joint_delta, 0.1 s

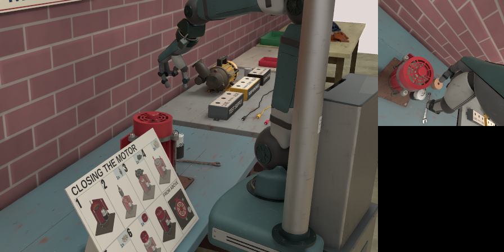R joints 17 -14 118 44 -20, 440 -116 339, -12 -17 -98, 99 -3 -12, 32, tips 15 14 125, 15 79 125, 7 44 74. Torso joints 569. Base. Camera -362 1032 720, 52 -79 -34, -83 -56 2

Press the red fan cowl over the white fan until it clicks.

R502501497504500501t500500500i500500500m500500499 B500500500
